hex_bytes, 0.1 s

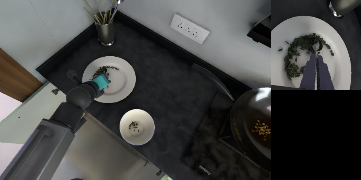R -110 634 338, 16 72 67, 80 -50 35, 5. Camera 676, 6 91 40, 100 -7 0

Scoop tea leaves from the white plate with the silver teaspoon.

80E7917BC800800800FFF
